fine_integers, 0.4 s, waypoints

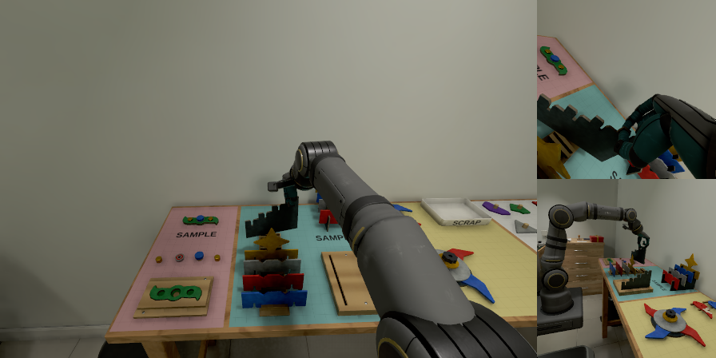R 537 82 166, 8 4 -100, 99 11 8, 0, tips 15 32 90, 16 45 92, 5 37 54. Base. Camera 30 155 529, 87 -4 -50, -4 -100 0
53698,8244,16639,20747,23089,1224,0,1459,3233,9011,1586,4475,9190,537,3678,5375,0,0,0

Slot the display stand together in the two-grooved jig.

53206,7467,23534,16545,26843,1363,0,1666,4683,8085,1903,3003,8141,537,3778,5275,-6,-2,0
